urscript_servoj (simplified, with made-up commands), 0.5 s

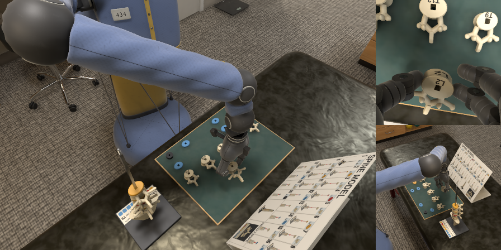R joints 110 6 -121 94 -59 18 61, 752 109 750, -1 2 -100, -45 89 2, 41, tips 0 -31 178, 15 35 178, -15 29 179. Torso joints 522. Base. Camera 1097 -186 1551, -56 23 -79, 41 91 -3
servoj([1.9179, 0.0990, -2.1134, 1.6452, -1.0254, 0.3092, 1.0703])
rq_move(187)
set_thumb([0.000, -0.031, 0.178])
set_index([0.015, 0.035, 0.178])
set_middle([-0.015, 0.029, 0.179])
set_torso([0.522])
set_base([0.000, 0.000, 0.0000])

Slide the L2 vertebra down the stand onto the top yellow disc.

servoj([2.0029, 0.1666, -2.0955, 1.6982, -1.0573, 0.3695, 1.0323])
rq_move(212)
set_thumb([0.000, -0.028, 0.176])
set_middle([-0.015, 0.025, 0.178])
set_base([0.000, 0.000, 0.0002])
